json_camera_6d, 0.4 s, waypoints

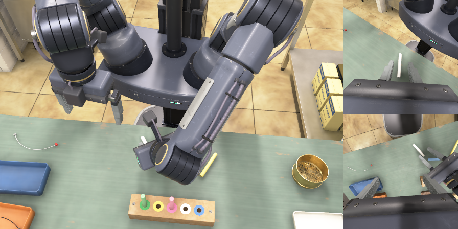R -172 -4 662, 1 60 80, 97 20 -16, 110. L -55 75 782, -30 -7 95, 90 -35 26, 36. Camera 728, -1 -60 -80
{"right": {"position": [-0.172, -0.004, 0.662], "rotation": [0.260, -0.774, 0.578, 0.965, 0.204, -0.162], "gripper": 0.110}, "left": {"position": [-0.055, 0.075, 0.782], "rotation": [-0.316, -0.933, -0.172, 0.899, -0.352, 0.260], "gripper": 0.036}}

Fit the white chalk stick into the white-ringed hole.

{"right": {"position": [-0.173, -0.004, 0.662], "rotation": [0.260, -0.773, 0.578, 0.965, 0.204, -0.162], "gripper": 0.110}, "left": {"position": [-0.058, 0.100, 0.816], "rotation": [-0.314, -0.932, -0.179, 0.896, -0.354, 0.268], "gripper": 0.036}}
